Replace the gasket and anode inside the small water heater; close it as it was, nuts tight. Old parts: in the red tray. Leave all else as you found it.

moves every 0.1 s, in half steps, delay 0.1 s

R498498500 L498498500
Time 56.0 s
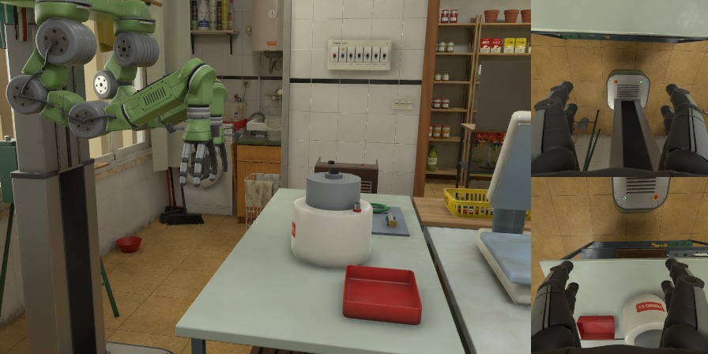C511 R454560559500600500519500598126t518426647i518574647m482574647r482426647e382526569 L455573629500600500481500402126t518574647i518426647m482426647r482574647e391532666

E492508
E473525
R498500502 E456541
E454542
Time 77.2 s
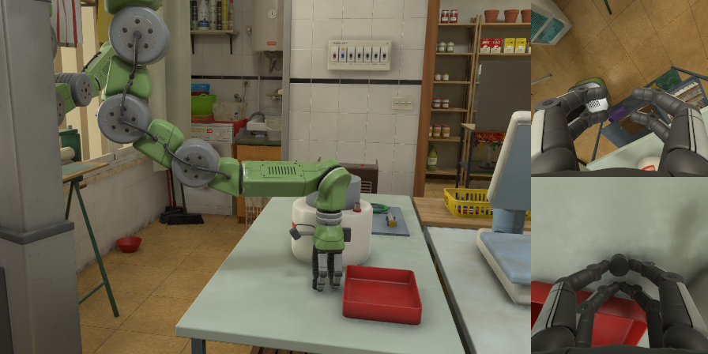C511 R534616518500600500492500600024t519480646i518521646m482507646r482493646e458542508 L366544676500600500576500564030t518523631i518477631m482477631r482523631e355508604

Rt500498499i500501499m500501499r500499499
Rt500491500i500508500m500512500r500488500
Rt500484501i500515500m500523501r500477501
Rt500481502i500518501m500527502r500473502
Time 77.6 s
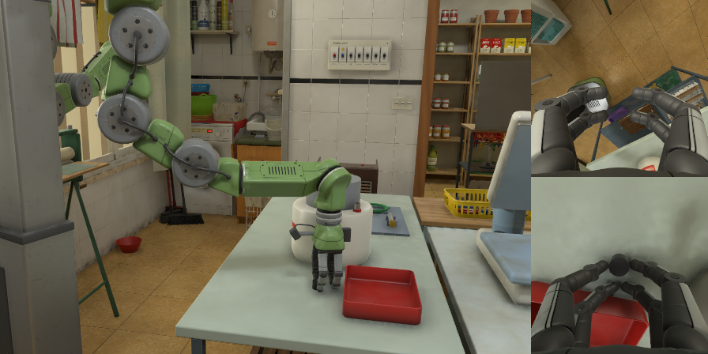C511 R534616518500600500492500600033t519475645i518524646m482512645r482488645e458542508 L366544676500600500576500564030t518523631i518477631m482477631r482523631e355508604

Rt500488501i500511501m500520501r500480501
Rt500497500i500504500m500513500
Rt500502500m500508500r500495500
Rt500503500m500504500
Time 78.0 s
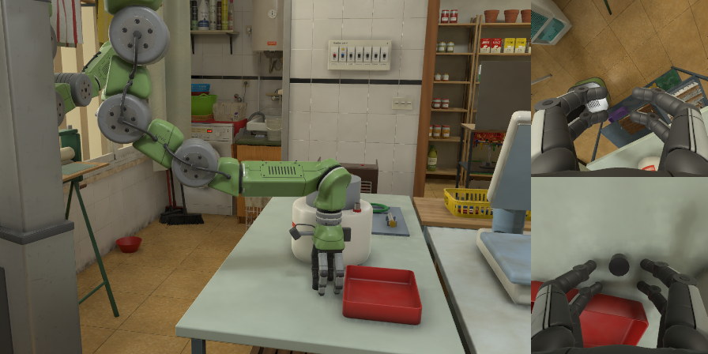C511 R534616518500600500492500600060t519461646i518537646m482537646r482464647e458542508 L366544676500600500576500564030t518523631i518477631m482477631r482523631e355508604

Rm500501500
hold
Rr500499500
R499488497r500498500
R499466497
R502444501m500499500r500499500
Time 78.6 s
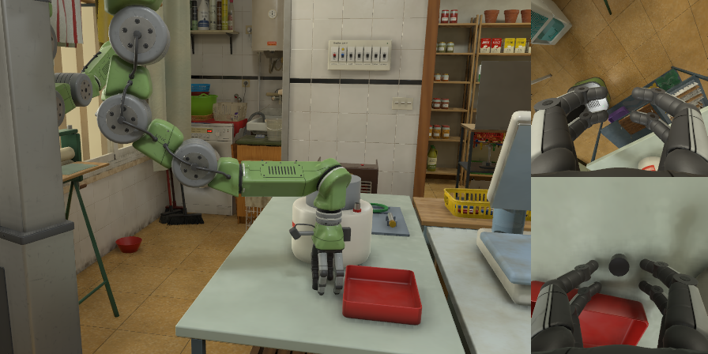C511 R534614518500600500492500600058t519463647i518537646m482538646r482463647e457541508 L366544676500600500576500564030t518523631i518477631m482477631r482523631e355508604

R502430505
R507416511500498500500r500501500
R512400515500496500500
R515390518502494501500
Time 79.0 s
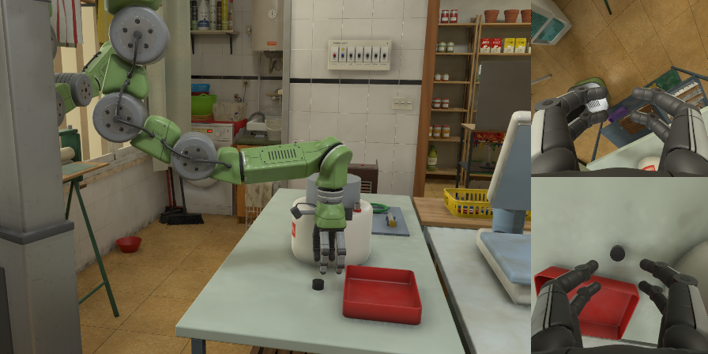C511 R535598520501600500491501600058t519463647i518537646m482537647r482463647e459536508 L366544676500600500576500564030t518523631i518477631m482477631r482523631e355508604

R515384518
R516382521499496502500
R518384526499494502500
R523388536499490502500
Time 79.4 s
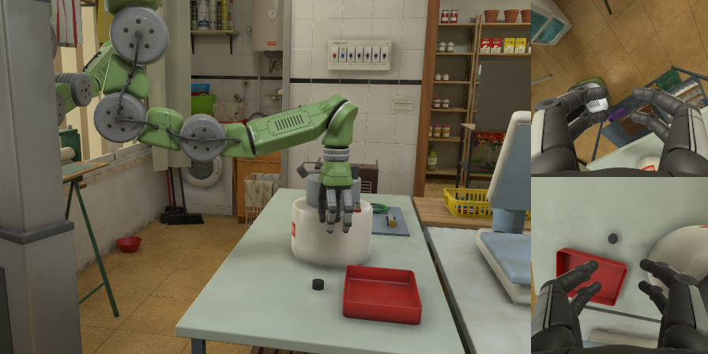C511 R538573524501600500488500599058t519463647i518537646m482537647r482463647e464523511 L366544676500600500576500564030t518523631i518477631m482477631r482523631e355508604

R529394549502488501500
R530410566502486501500
R521434586500482500500
R511458601500478500500
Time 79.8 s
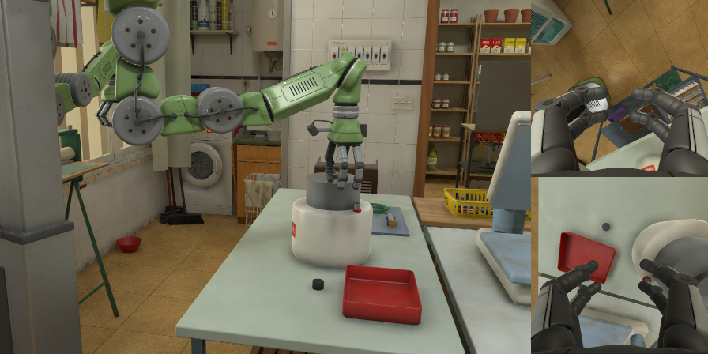C511 R545553536500600500479500598058t519463647i518537646m482537647r482463647e474510517 L366544676500600500576500564030t518523631i518477631m482477631r482523631e355508604

R503478611500474500500
R497490609502476501500
R492494601503478499500
R490494583503482499500
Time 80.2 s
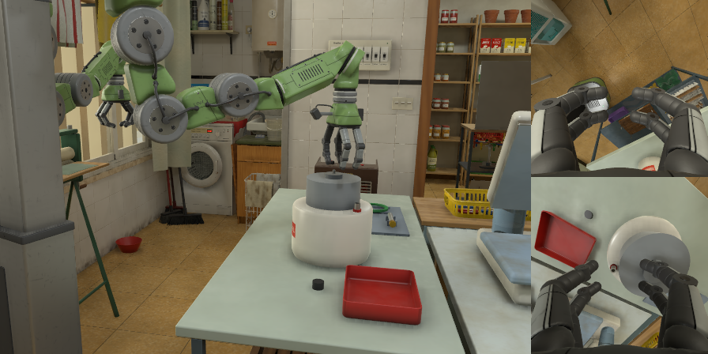C511 R545549560500600500462500592058t519463647i518537646m482537647r482463647e479505528 L366544676500600500576500564030t518523631i518477631m482477631r482523631e355508604

R491494562503486499500
R492496540503492499500
hold
R497498501500498500500
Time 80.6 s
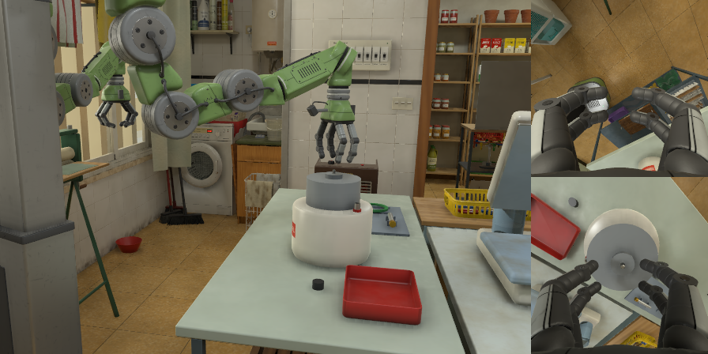C511 R544548572500600500454500589058t519463647i518537646m482537647r482463647e479504533 L366544676500600500576500564030t518523631i518477631m482477631r482523631e355508604

hold
hold
R498520499
R497538501
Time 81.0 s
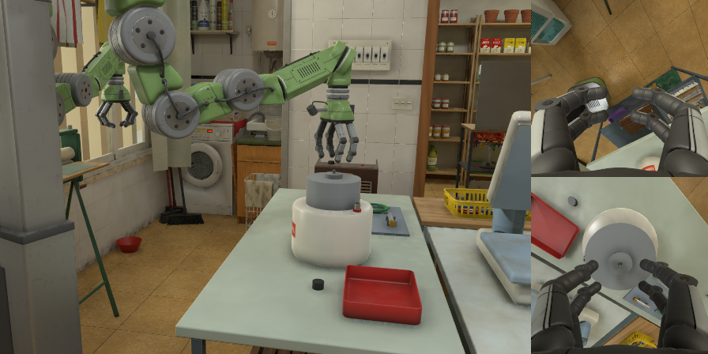C511 R544548572500600500453500588058t519463647i518537646m482537647r482463647e480504533 L366544676500600500576500564030t518523631i518477631m482477631r482523631e355508604

R498542499
R498536499
R499530497
R497524497
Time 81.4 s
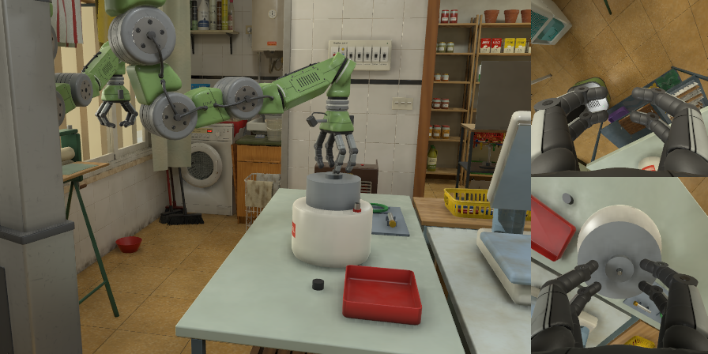C511 R544557573500600500453500588058t519463647i518537646m482537647r482463647e479510533 L366544676500600500576500564030t518523631i518477631m482477631r482523631e355508604

R499512497
hold
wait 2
Rt500505500i500495500m500495500r500505500
hold
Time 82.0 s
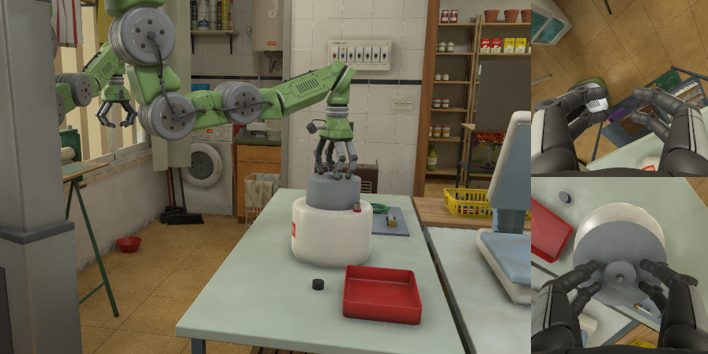C511 R544560572500600500453500588056t519464647i518536646m482536647r482464647e479511533 L366544676500600500576500564030t518523631i518477631m482477631r482523631e355508604

Rt500505500m500495500r500505500
Rt500505500i500495500m500495500r500505500
Rt500505500i500495500m500495500r500505500
Rt500505500m500495500r500505500
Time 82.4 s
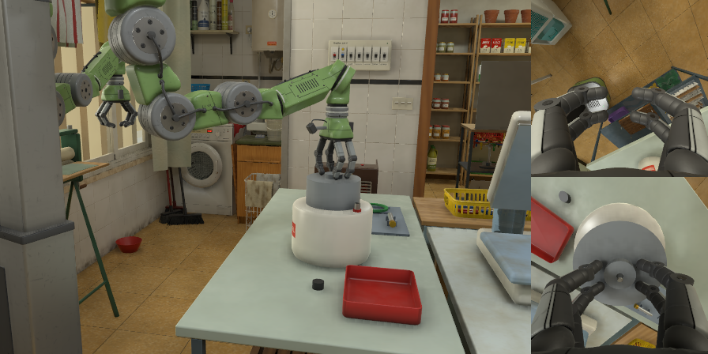C511 R544560572500600500453500588043t519471647i518530646m482530647r482470647e479511533 L366544676500600500576500564030t518523631i518477631m482477631r482523631e355508604

Rt500505500i500496500m500495500r500505500
Rt500505500i500496500m500495500r500505500
Rt500505500i500496500m500495500r500505500
Rt500501500i500496500m500495500r500505500
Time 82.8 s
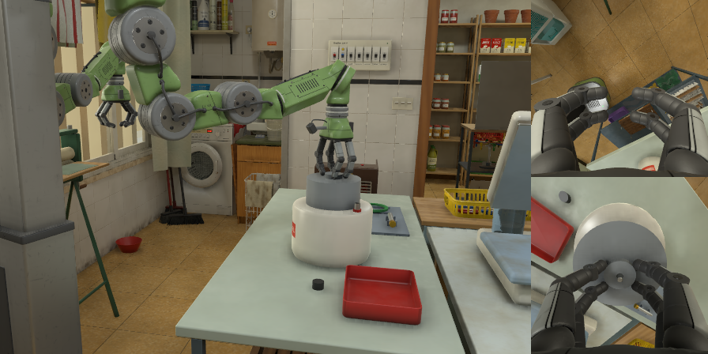C511 R544560572500600500453500588035t519475647i518526646m482525647r482475647e479511533 L366544676500600500576500564030t518523631i518477631m482477631r482523631e355508604

Ri500496500m500499500r500505500
Ri500499501r500505500
Rt500506499i500494499m500492498r500507498
Rt500517494i500479492m500476491r500522491
Rt500527489i500465483m500463483r500535482
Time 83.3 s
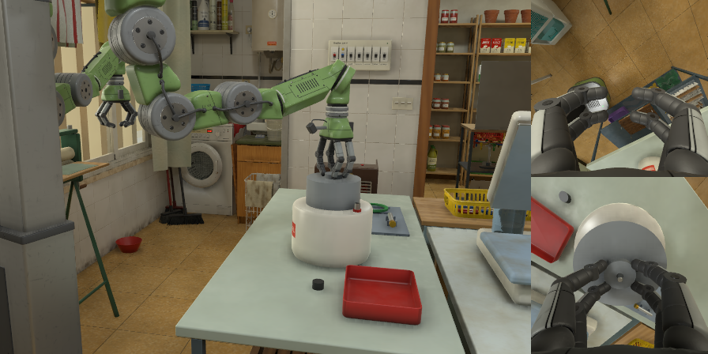C511 R544560572500600500453500588030t519477647i518523647m482523647r482480647e479511533 L366544676500600500576500564030t518523631i518477631m482477631r482523631e355508604

Rt500529486i500461479m500460479r500538478
R496492499i500462480m500462480r500537479
R496480499t499526487e503498503 Le501498503
R496468499i500463481
R497462497
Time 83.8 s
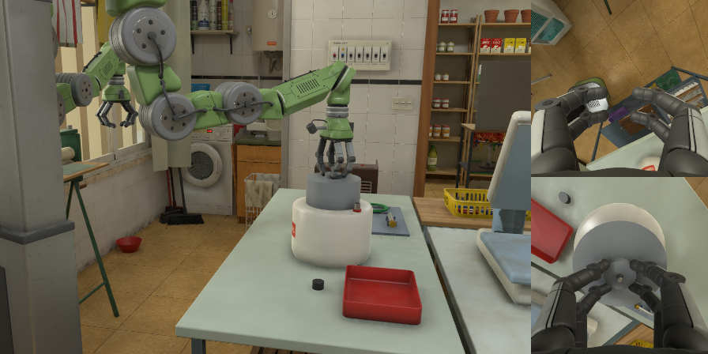C511 R544558573500600500453500588025t520481645i518521646m482520646r482481646e479511533 L366544676500600500576500564030t518523631i518477631m482477631r482523631e355508604

R497460497t498519492i500471487m500470486r500529486
R499452497i500470486
R502448501t498522491i500467484m500466483r500533483
R509444505t498525489i500463481m500463480r500537480
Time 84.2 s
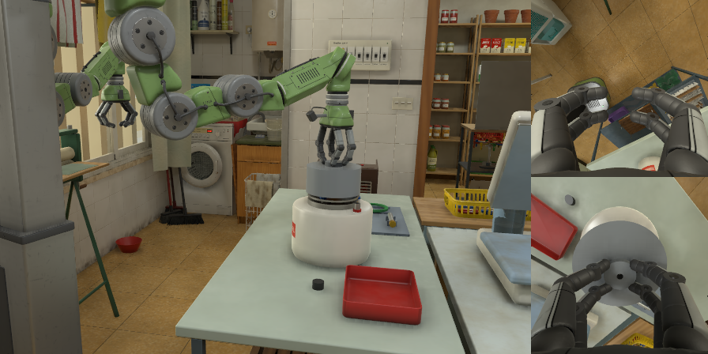C511 R544549572500600500453500588025t520480645i518522646m482520646r482481646e480504533 L366544676500600500576500564030t518523631i518477631m482477631r482523631e355508604

R513442507t498525488
R518440510
R512446519500498500500
R501456534500494500500
